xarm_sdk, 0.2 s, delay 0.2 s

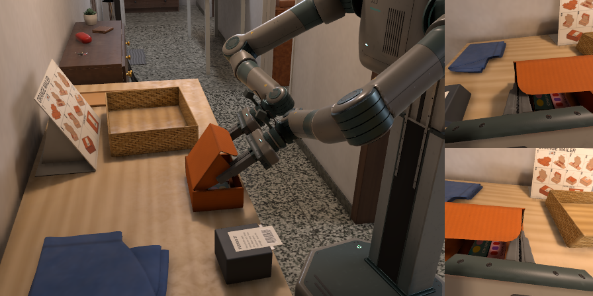R 596 -165 97, 79 -20 -58, -28 -96 -4, 2. L 638 18 99, 80 -16 -58, -17 -99 4, 2. Base. Camera 1075 1109 788, -33 -83 -45, -93 37 0
right.set_servo_cartesian([596.0, -165.1, 97.2, -176.0, -54.7, -19.4])
right.set_gripper_position(15)
left.set_servo_cartesian([638.1, 18.3, 98.9, 176.1, -54.7, -6.4])
left.set_gripper_position(15)
base.move(0.0, 0.0, 0.0)

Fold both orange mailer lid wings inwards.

right.set_servo_cartesian([592.9, -168.4, 93.6, -179.3, -57.1, -13.8])
right.set_gripper_position(179)
left.set_servo_cartesian([635.6, 18.7, 94.3, 175.9, -56.9, -6.3])
left.set_gripper_position(1)
base.move(0.0, 0.2, 0.0)
